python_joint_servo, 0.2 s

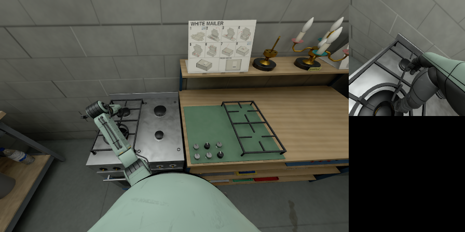R joints -39 32 93 -21 -93 31, 626 375 987, 0 1 -100, 100 3 0, 95, tips 20 0 149, 30 115 150, 8 113 150, -13 48 80. Torso joints 665. Base. Head -1 50. Camera 107 -1 1641, 64 -1 -77, -2 -100 0
arm.servo_j([-0.688, 0.553, 1.623, -0.367, -1.627, 0.533])
arm.gripper.move(0.095)
arm.move_thumb(0.020, 0.000, 0.149)
arm.move_index(0.030, 0.115, 0.150)
arm.move_middle(0.008, 0.113, 0.150)
arm.move_ring(-0.013, 0.048, 0.080)
torso.move(0.665)
base.move(0.000, 0.000, 0.000)
head.move(-0.019, 0.874)

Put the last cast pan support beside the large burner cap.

arm.servo_j([-0.688, 0.564, 1.630, -0.367, -1.648, 0.525])
arm.gripper.move(0.093)
arm.move_index(0.031, 0.113, 0.150)
arm.move_middle(0.009, 0.113, 0.150)
arm.move_ring(-0.013, 0.048, 0.079)
